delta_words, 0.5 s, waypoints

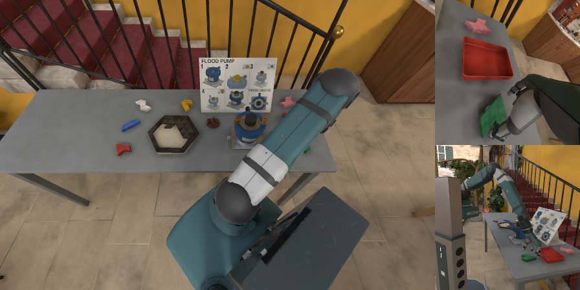R 468 802 549, -17 97 -16, 71 23 67, 54, tips 15 -1 124, 15 94 125, 6 43 75. Base. Head -41 57. Camera 853, 0 84 54, 100 0 0

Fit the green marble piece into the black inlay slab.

R left 32 down 25 away 2 ccw 2 open 1t500500500i500500500m500500500 B500500500 E501500
